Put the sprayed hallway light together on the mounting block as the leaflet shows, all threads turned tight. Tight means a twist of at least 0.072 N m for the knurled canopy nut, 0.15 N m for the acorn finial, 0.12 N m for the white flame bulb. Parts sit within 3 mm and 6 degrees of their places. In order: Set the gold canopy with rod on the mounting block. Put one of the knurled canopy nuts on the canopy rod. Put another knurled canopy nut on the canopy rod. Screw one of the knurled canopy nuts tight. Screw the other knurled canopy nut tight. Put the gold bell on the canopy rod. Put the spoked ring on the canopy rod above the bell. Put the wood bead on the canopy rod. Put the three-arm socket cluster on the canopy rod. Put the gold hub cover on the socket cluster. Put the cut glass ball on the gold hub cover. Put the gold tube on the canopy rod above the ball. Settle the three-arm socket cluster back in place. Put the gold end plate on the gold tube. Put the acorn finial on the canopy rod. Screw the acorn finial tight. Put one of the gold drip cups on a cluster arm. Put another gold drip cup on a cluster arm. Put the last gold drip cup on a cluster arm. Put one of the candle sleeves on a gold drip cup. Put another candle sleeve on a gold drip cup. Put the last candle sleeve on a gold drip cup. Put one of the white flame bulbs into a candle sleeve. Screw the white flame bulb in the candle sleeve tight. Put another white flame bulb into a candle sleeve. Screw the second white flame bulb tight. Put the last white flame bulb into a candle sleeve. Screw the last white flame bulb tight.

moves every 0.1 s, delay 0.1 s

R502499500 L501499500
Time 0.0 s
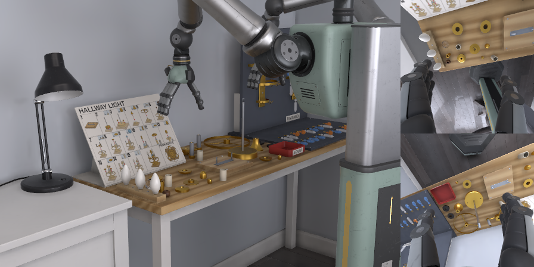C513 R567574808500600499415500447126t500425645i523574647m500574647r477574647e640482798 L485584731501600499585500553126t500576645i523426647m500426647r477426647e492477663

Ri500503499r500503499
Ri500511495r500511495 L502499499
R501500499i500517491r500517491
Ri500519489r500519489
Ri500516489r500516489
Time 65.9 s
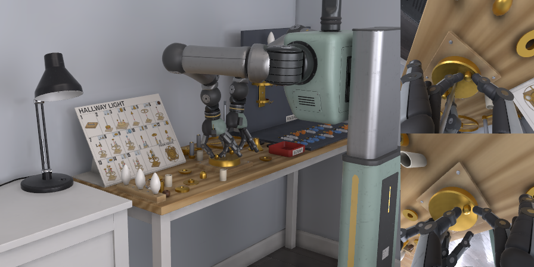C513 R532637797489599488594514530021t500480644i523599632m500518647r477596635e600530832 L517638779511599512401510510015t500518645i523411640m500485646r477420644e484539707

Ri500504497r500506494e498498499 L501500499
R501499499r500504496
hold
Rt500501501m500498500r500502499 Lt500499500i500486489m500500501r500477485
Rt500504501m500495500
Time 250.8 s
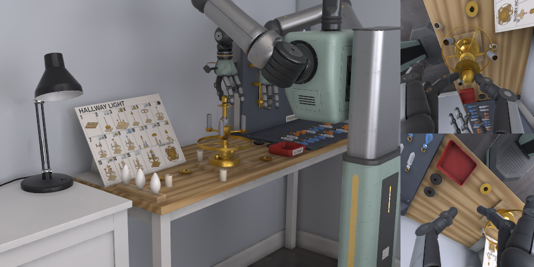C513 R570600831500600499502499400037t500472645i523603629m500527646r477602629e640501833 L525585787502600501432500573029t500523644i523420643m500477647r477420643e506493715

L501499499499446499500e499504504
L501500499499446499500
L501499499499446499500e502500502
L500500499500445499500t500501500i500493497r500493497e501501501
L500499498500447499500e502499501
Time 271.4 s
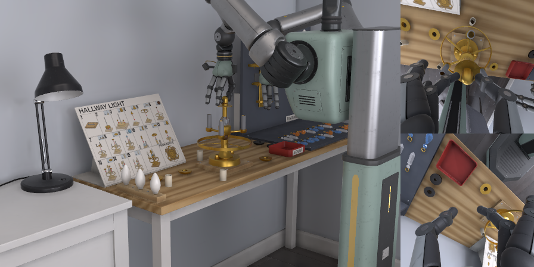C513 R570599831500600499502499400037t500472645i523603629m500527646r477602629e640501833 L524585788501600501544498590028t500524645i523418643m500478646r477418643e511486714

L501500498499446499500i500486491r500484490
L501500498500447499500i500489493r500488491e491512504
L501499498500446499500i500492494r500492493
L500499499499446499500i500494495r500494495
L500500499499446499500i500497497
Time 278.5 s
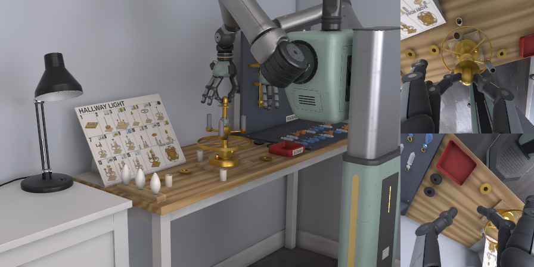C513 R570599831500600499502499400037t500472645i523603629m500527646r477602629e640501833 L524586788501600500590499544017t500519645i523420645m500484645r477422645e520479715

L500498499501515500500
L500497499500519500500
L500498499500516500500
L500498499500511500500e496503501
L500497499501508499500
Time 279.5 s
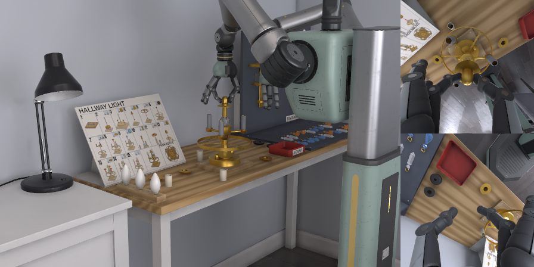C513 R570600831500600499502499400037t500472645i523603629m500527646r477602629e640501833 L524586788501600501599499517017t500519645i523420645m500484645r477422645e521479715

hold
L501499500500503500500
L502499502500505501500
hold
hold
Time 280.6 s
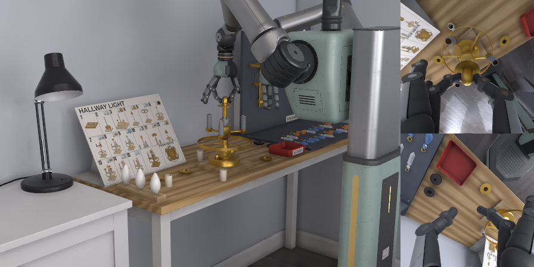C513 R570600831500600499502499400037t500472645i523603629m500527646r477602629e640501833 L524586788499600500599501514017t500518644i523420645m500484646r477422645e522478716

R499522487500503500500t500494500m500506501e492515507 L502498502501502499500t500497499m500504499
R497537481500504500500t500491500m500509500e486526511 Lt500501500m500501500
R496547476500505500500t500491500m500508500 Lm500501500
R496554472500506500500e477536511 L501498500t500501500m500501499
R496556470500507501500m500503500e474541509 Lt500501500
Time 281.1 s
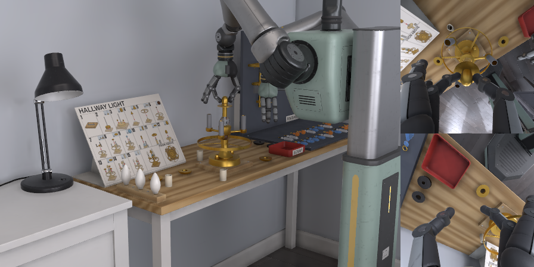C513 R569614824501600499496499400052t500465645i523603629m500534647r477602629e634510837 L524586788500600500599500512022t500520645i523420645m500480647r477422645e522479716

R497551472500506501500e476537506 Lt500504500m500499499
R498543476500505501500e481537504 L501497498t500508500i500490494m500494500r500489494
R499531482500504501500e487531502 L501488498t500511500i500487492m500489500r500483491
R499518489e491518500 L500478498t500512500i500487492m500486500
R499509494500501500500 L495470495500498500500t500513500i500488491m500488500r500488492
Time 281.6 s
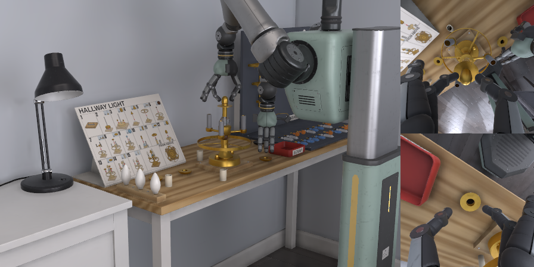C513 R568641811500600499485499401058t500461645i523603629m500537647r477602629e623530840 L525582789500600501599500512038t500528645i523410639m500472646r477410639e524477714

R500504496 L487468490500495500500i500491492r500491493
L470478481500490500500i500493494r500493494e486496482
L454493472500485500500e467507479
L446507468500480499500i500497498r500498498e458517478
R499500499 L447517468499478499500r500496497e456524480
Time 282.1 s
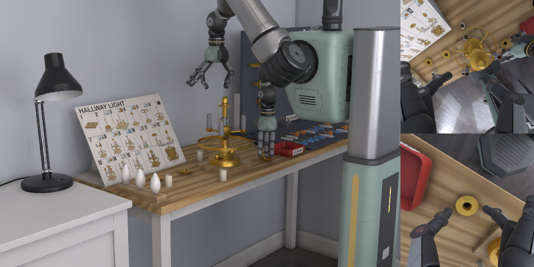C513 R568642809500600499485499401059t500461645i523603629m500537647r477602629e622531840 L513572782500600501597500526058t500538645i523398630m500463646r477400632e517474705

L457531473499477500500e456533487
L467545479500476501500r500498498
L478557486500476501500e465543500
L486561491500478500500e470546506
L491564494500479500500e477545510
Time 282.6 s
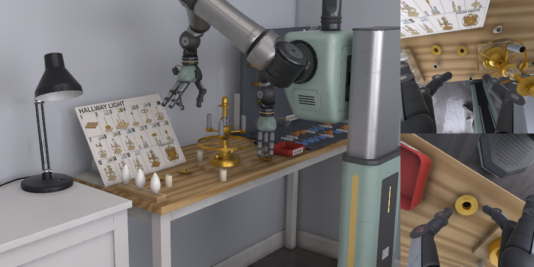C513 R567643809500600499485499401059t500461645i523603629m500537647r477602629e622531840 L491595769501600500574499567058t500539645i523397629m500463646r477397629e492497698

L494564496500480501500
L496564497500481501500
L496562496500481500500e484553508
L496555496501483500500e487549505
R500499499 L496547496501486500500e494537507
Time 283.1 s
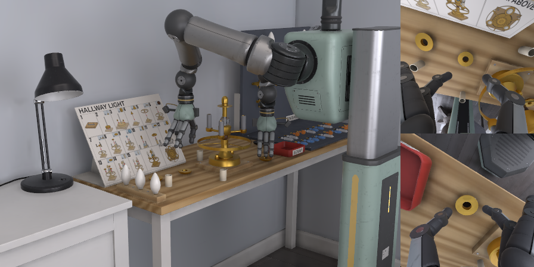C513 R568643809500600499485499401059t500461645i523603629m500537647r477602629e622531840 L488629767501600500545500589059t500539645i523397629m500463646r477397629e484522702

L498531498501491501500
L500520498500494501500
L500510499500496500500
L500505499
hold
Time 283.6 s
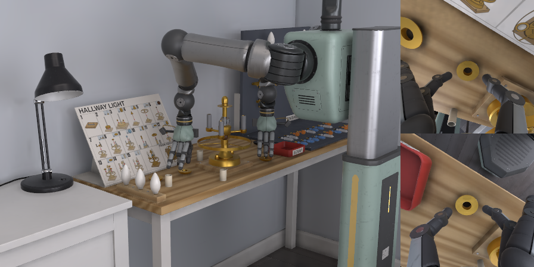C513 R567643809500600499485499401059t500461645i523603629m500537647r477602629e622531840 L486643766500600500532500595059t500539645i523397629m500463646r477397629e483528704

hold
hold
hold
hold
R499505499501500500500
R499511499
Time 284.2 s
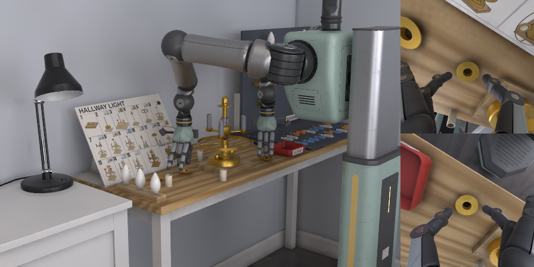C513 R567643809500600500485500401059t500461645i523603629m500537647r477602629e621532840 L486643766500600500532500595059t500539645i523397629m500463646r477397629e483529704

R500513499
R500510500501499501500
R500506500
R501503499500500500500
hold
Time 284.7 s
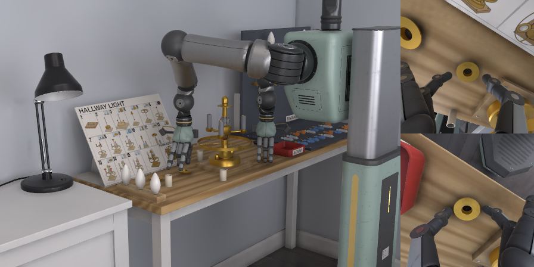C513 R567648810500600500485500401059t500461645i523603629m500537647r477602629e620535840 L486643766500600500532500595059t500539645i523397629m500463646r477397629e483529704

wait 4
Rt500504500m500496500
Rt500507500m500493500
Rt500505500m500495500
Rt500505500m500495500
Rt500505500m500495500
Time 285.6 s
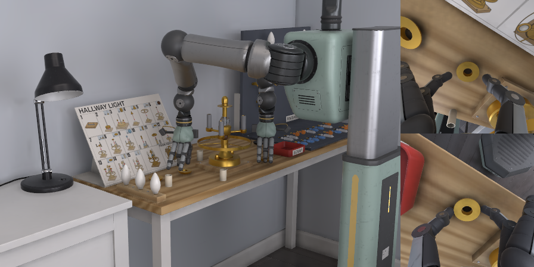C513 R567648809500600500485500401049t500466645i523603629m500533647r477602629e620535840 L486643766500600500532500595059t500539645i523397629m500463646r477397629e483529704

Rt500505500
Rt500503499i500499501m500494499r500500501
Rt500506498i500495504m500488497r500497502
Rt500509497i500494505m500483495r500494505
Ri500494505m500484496r500494505
Rt500511498i500494505r500494505
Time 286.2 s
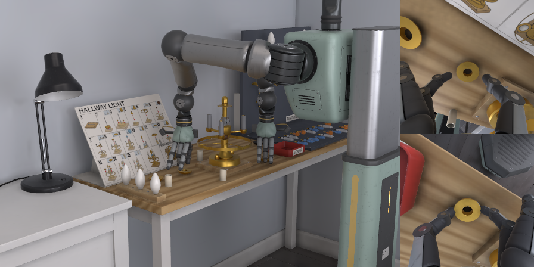C513 R567649810500600500485500401045t500468645i523597633m500531646r477598633e620535840 L486643766500600500532500595059t500539645i523397629m500463646r477397629e483529704

Ri500494505r500494505
R500499499i500493505r500493505
Ri500493504r500493504
Ri500496503r500493504
R501493499i500495503r500493504
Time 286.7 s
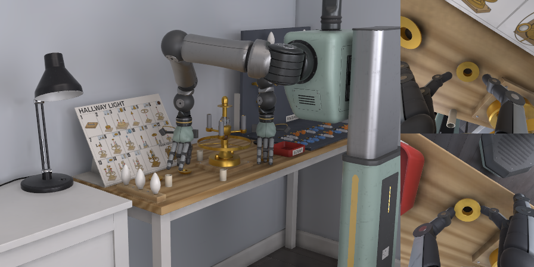C513 R567649810500600500485500401045t500468645i523588640m500531646r477588639e620535840 L486643766500600500532500595059t500539645i523397629m500463646r477397629e483529704

R500483498i500495503r500493504
R499471495500498500500i500498501r500493504
R498461489500496500500i500498501r500494503
R496452484500494500500e498471495
R494445479500493500500e496466493
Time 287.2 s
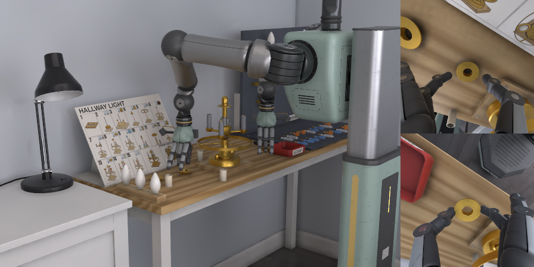C513 R566632806500600500491500400045t500468645i523584643m500531646r477579645e621525839 L486643766500600500532500595059t500539645i523397629m500463646r477397629e483529704

R493440477500491500500e495464490
R492436477500491500500i500498501e496456486
R488439478500491499500e491452480
R480442480499490499500e487457478
R469455485499490499500e480471480
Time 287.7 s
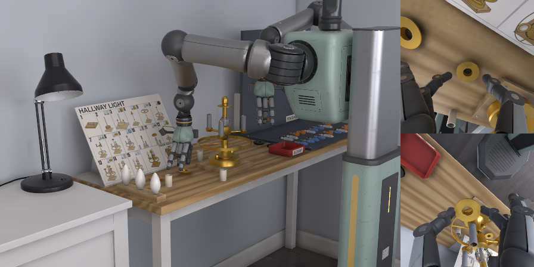C513 R561603795500600500506500400045t500468645i523582644m500531646r477578645e620507833 L486643766500600500532500595059t500539645i523397629m500463646r477397629e483529704

R461475494500491499500e472486483
R464493501500494500500e472497487
R475502503500496500500
R487505502
R495504500
